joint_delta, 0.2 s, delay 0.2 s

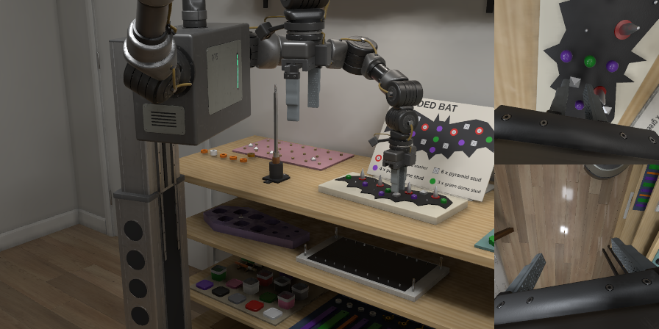R joints -27 142 34 98 -77 44 131, 477 -417 450, 0 0 -100, 0 100 0, 110. L joints 85 40 -109 87 -68 -3 114, 541 338 58, 0 0 -100, 40 92 0, 24. Torso joints 781. Base. Camera 804 -1465 679, -37 88 -29, 92 38 -2

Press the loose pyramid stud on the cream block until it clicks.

R500500501501500500501500 L499499500500500500501479 B500500500
